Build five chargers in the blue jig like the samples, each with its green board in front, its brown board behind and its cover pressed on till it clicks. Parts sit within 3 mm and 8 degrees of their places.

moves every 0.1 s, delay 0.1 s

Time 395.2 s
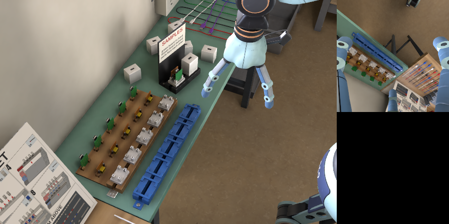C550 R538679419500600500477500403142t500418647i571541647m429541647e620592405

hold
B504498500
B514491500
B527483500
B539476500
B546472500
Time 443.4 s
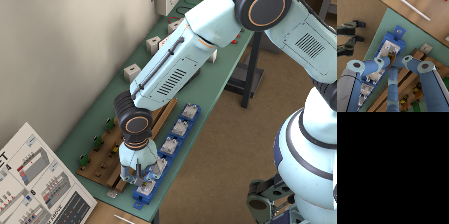C550 R480740396502600498410503543010t500486645i510506645m489506645e538618417

R500493500t500498501i503502501m497502501
R500489500i502501501
R499487501t500498501i502501501m498501501
R493489510
R486493520
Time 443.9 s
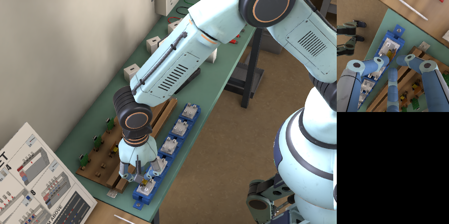C550 R480736396502600498410503543017t500483646i514508646m485508646e540616418

R478497529
R474499535500500501500
R472500538
R473502538501500501500
R474507536
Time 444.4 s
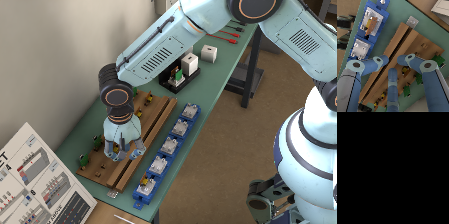C550 R467734414501600498410502543019t500482647i515509647m485509647e534620426

R477512532501500501500
R484515522
R491516512
R497513505
R500508501
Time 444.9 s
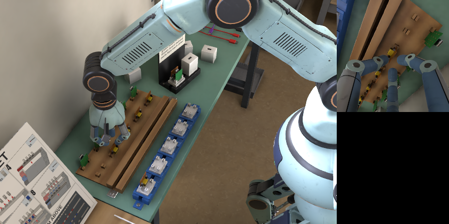C550 R458741427501600499410501543019t500482647i515509647m485509647e527628430

hold
R500501499
hold
R500500500
R500500500
R500503500500500501500
R499507500501501502500
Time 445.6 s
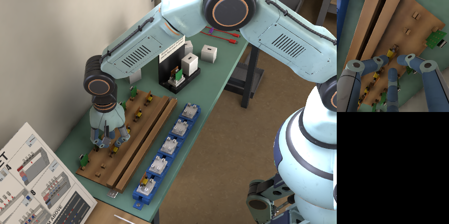C550 R458742427500600499410501543019t500482647i515509647m485509647e527628430

R499509500
R500509499500500500500t500506500i496498500m504498500
R500506500
R500504500t500506500i495497500m505498500
Rt500502499i498499499m502499499
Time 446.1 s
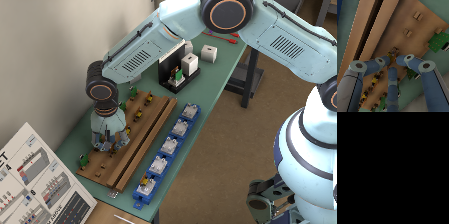C550 R457746427499600500410499543011t500488647i512507647m488507647e526630430

Rt500506498i493496497m507496497
Rt500501500i499500500m501500500
Rt500505498i494496497m506496497
Rt500510495i488492493m511493493
Rt500514492i484490489m516490489
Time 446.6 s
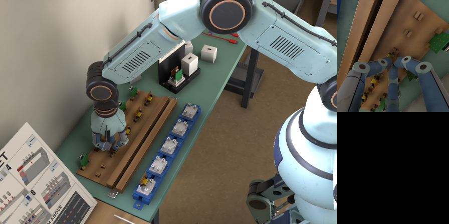C550 R457746426499600500410499543002t500491646i507505645m493505645e526630430

Rt500514492m514491490
R500497500t500514492
R500494500
R500489500m513491491
R501485500
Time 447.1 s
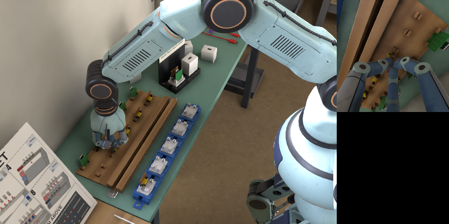C550 R458744426499600500410499543000t500492646i506504644m494504644e527629430

R508480496
R518478491
R532481485500500499500
R543488480
R548493477499500498500
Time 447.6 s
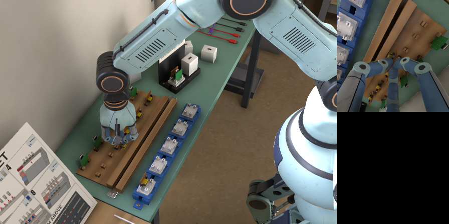C550 R467735422499600500410499543000t500492646i506504644m494504644e534620429

R547497477
R537501482
R526504488t500514492i487490490
R512505494
R503505498
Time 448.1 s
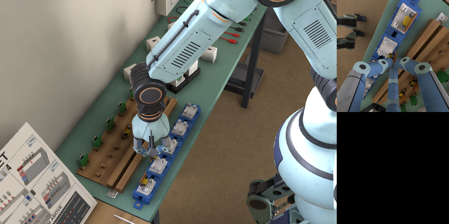C550 R487735412500600499410501543000t500492646i506504644m494504644e546610425

R500503500i485491490m514491490
R500501500500500499500
hold
hold
hold
R501501501499500499500
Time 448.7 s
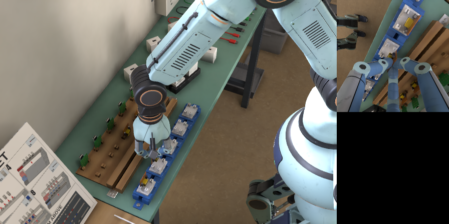C550 R487736412501600499410502543000t500492646i505504645m494504644e545611425

R501502501499500497500
R500503500
R500504499
R500505500
R500505500
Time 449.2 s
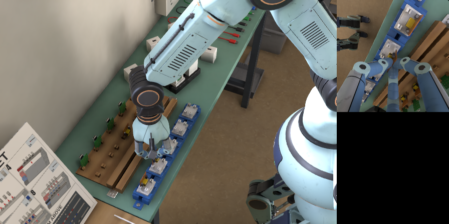C550 R488737412504600498410505543000t500492646i505504645m494504644e544612425

R500505500
R500505500t500510495i489493493m511493493
R500504500t500504498i496497498m504498498
R500503500t500499500i501500500m499501500
Rt500497500i503502500m497501500
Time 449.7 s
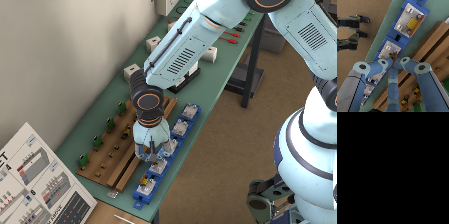C550 R488740412504600498410505543000t500491646i506505645m494505645e542613425

Rt500495500i504502500m496502500
Rt500494500i506503501m495502501
Rt500495500i505502501m495502501
Ri504502501m496502501
Rm497501501
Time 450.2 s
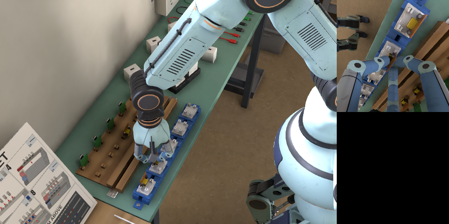C550 R488740412504600498410504543014t500484646i512508646m488507645e542613425

R500497500i502500501
R500493500
R500489500
R499487501t500499501i501501500m499501501
R493489510
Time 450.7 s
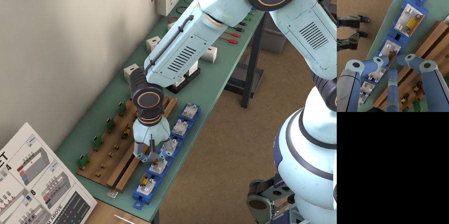C550 R488737412504600498410504543018t500483646i515508647m486508646e544611425

R485493520500499501500t500499500m499501500
R478497529
R474499536501500501500
R473501538
R472502539501500502500
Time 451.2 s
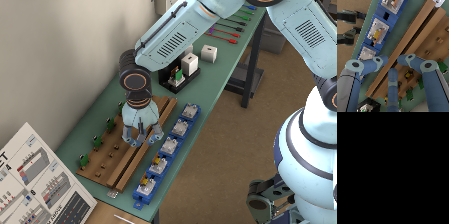C550 R479734424503600498409503542020t500482646i515509647m485509646e541613430

R473507537
R476511533501500502500
R484515522
R492516511
R497513505501500501500
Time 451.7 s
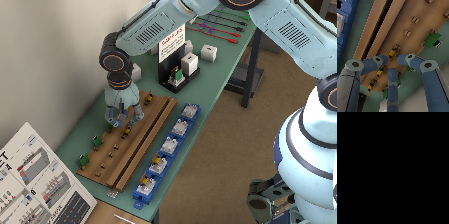C550 R466738442501600499409501542020t500482646i515509647m484509646e533621437

R499508502
R500503500
hold
hold
R500504499
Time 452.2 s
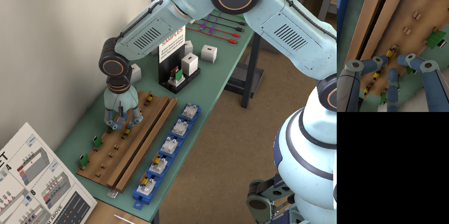C550 R465742443500600500409500542020t500482646i515509647m484509646e531624438

R499508499500500501500
R500509500
R500508500t500505500i496497500m504498500
R500506500
R500504500t500505500i495497500m504497500
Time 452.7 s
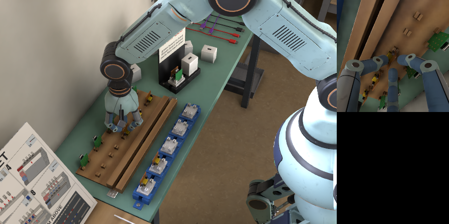C550 R465745443499600500409499542019t500483646i515509647m485509646e530625438

Rt500504500i496498500m504497500
Rt500502499i496498498m503498498
Rt500507497i490494495m509495495
Rt500503499i496497498m504498498
Rt500508497i491495495m508495496
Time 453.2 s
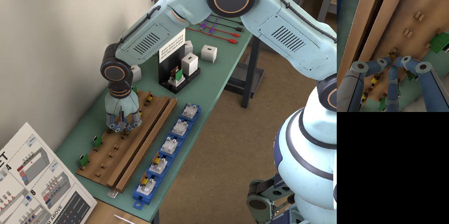C550 R465747443499600500409499542002t500490646i507504645m493505644e529626438

Rt500513493i486491490m514492491
Rt500514492i484490489m515491490
R500497500
R500494500
R500489500
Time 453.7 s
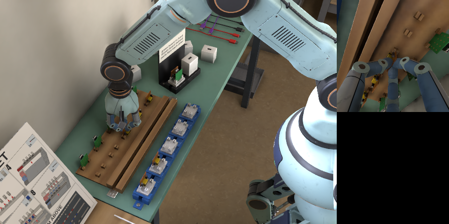C550 R465746443499600500409499542000t500491645i505504645m494504644e530625438

R501485499
R508480496
R518478491500501499500
R532481485
R543487479499500499500
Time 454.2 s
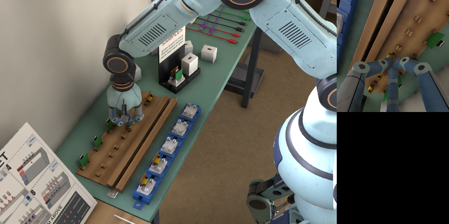C550 R471736440500600500410500543000t500491645i505504645m494504644e538616436

R548493477
R546498478499500498500
R536502482
R525504488
R513505494
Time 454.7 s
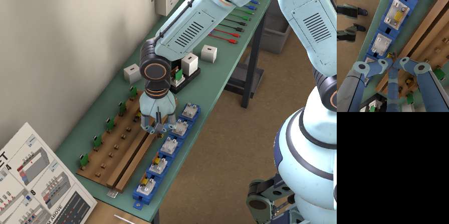C550 R492734430501600499410501543000t500491645i505504645m494504644e549607432

R504505498
R500503500500500499500
hold
hold
hold
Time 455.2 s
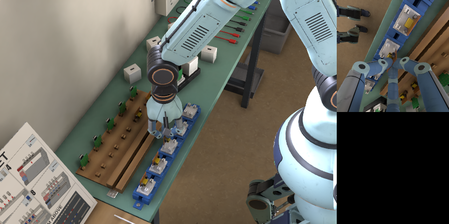C550 R495736428502600499410502543000t500491645i505504645m494504644e550607432

R500501500500500499500
R500502500499499497500
R499503500
R499504501
R500504501
R501505500
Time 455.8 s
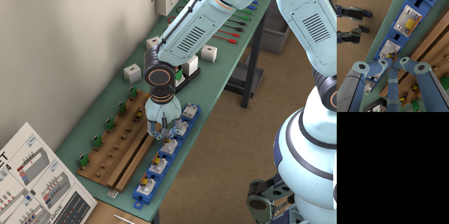C550 R495737429504600498409505542000t500491645i505504645m494504644e548609432

R500505500
R500505500t500510495i488493492m511493493
R500503500t500503499i496497498m504498498
R500503500t500499500i501500500m499501500
Rt500497500i503502500m497502500
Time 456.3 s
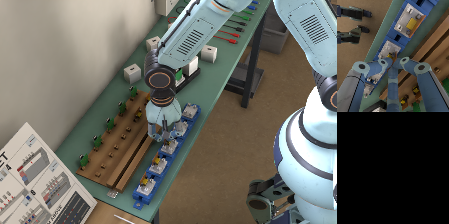C550 R495740429504600498409505542000t500491646i506504645m494504644e547609432

Rt500496500i504502500m496502500
Rt500497500m497501500
Rt500497500i504502501m497501501
Rt500498500i504502501m497502501
R500499500t500498501m497502502
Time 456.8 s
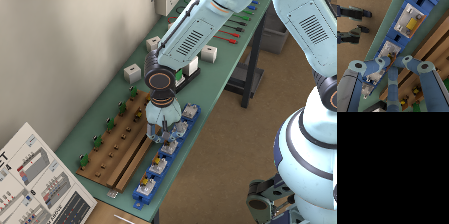C550 R495740429504600498409505542010t500486646i510507645m490506645e546610432

R500497500t500498500i503501500m497502501
R500494500i502501500m498501501
R500489500t500499500
R499486502t500499500i502501500m498501500
R493489510501500500500
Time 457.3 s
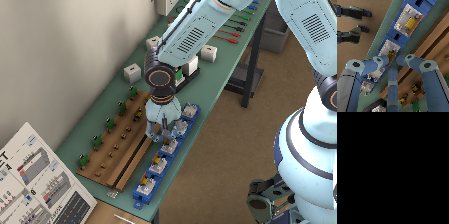C550 R495737429504600498409505542017t500483646i514508646m486508646e548608432

R485494520501500501500
R479498529
R474499535500501502500
R473500538
R472502539501500502500
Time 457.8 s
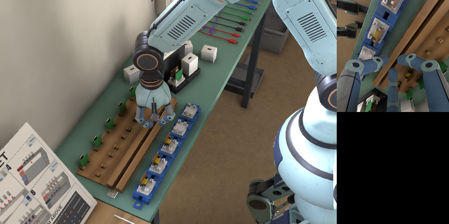C550 R487734440503600498410503543020t500482646i516509646m485509646e546610437

R474507537
R477512532501500502500
R484515522
R492516511501500501500
R498513504
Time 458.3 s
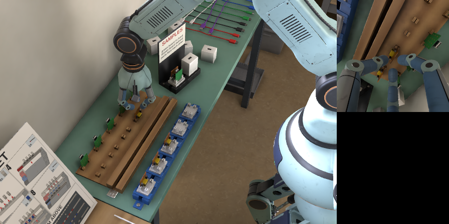C550 R473739458500600499410501543020t500482646i516509646m484509646e536620445

R499508501501500501500
R500503500
hold
hold
R500504500
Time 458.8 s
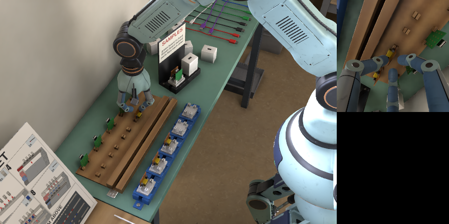C550 R473742459500600500410500543020t500482646i516509646m484509646e535621445

R499508500
R499509500
R500508499t500504500i497498500m503498500
R500506499
R500504500t500504500m503498500
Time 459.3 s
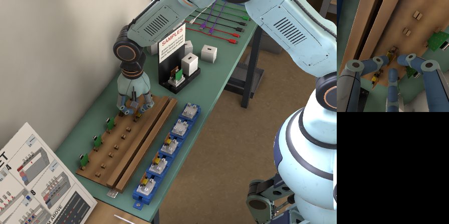C550 R473745459499600500410500543019t500483646i515509646m485509646e534622446

Rt500504500i497498500m504498500
Ri497498500m504498500
Ri497498500m503498500
Rt500501499i498499499m502499499
Rt500507497i492496496m508495495
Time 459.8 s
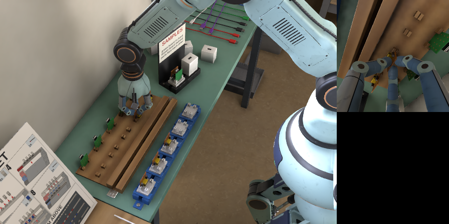C550 R473746459500600500410500543007t500489646i510506646m490506646e533623446

Rt500512494i486492491m514491491
Rt500514492i484490489m516490489
R500498500t500513493i487491491m514491490
R500494500i488492492m513491491
R500489500
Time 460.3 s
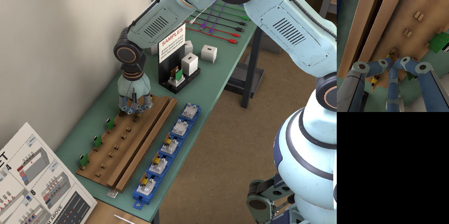C550 R473746459500600500410500543000t500492645i506504644m494504644e534622446

R501485499
R508480496
R518478491499500499500
R532481485
R544487479i489491492
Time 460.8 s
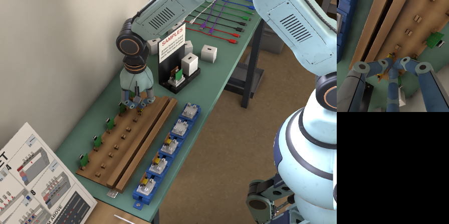C550 R476738457500600500410500543000t500492645i506505644m494504644e539617444

R548493477500500499500
R546497478499500498500
R536501483
R526504488
R513505494
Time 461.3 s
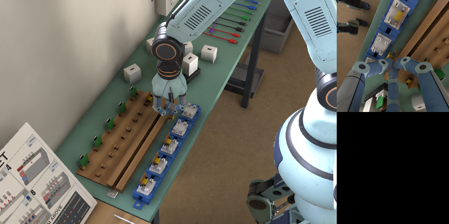C550 R501734446501600499410501543000t500492645i506504644m494504644e555605438

R504505498500501499500
Rt500513492i489490492m512490491
hold
hold
R500500500
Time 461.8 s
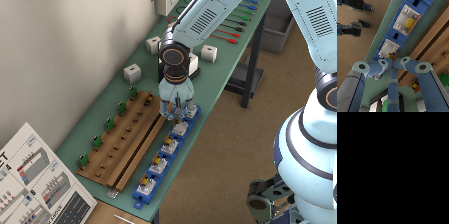C550 R503736445502600499410502544000t500492645i506504644m494504644e554605438

R500501500499499500500
R500502501498498500500
R501503501498499500500
R501504500
R500505500
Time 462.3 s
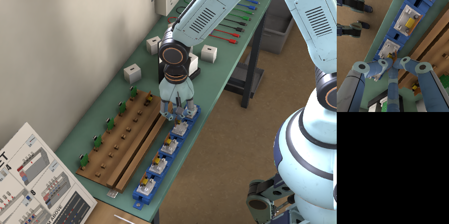C550 R503737445502600496409503542000t500492645i506504644m494504644e554605439

R500505500
R500504500t500514492i490490492m511489491
R500504500t500510494i493492494m508492494
R500504500t500504498i497497498m503497498
R500503500t500499500i501501500m499501500
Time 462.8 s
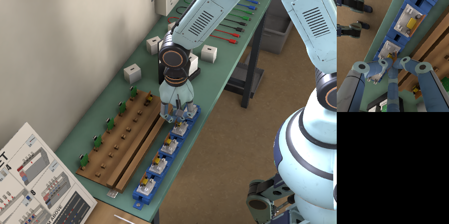C550 R503740445502600496409503542000t500491645i506504644m494504644e552607439

Rt500497500i503502500m497502500
Rt500496500i504502500m496502500
Ri502501500m497501500
Rt500498500i502501501m497501501
Rt500497500i503501501m497502501
R500497500t500497501i504502502m497502502
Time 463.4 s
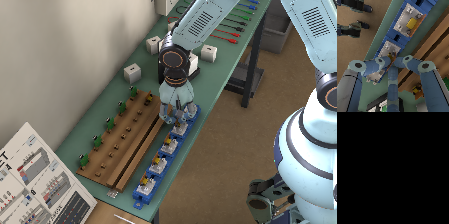C550 R503740445502600496409503542010t500486646i510507645m489507645e551607439

R500494500m497501502
R500489500m498501501
R499487501t500498500i502501501m498501500
R493489510m498501500
R485493520501500500500t500499500
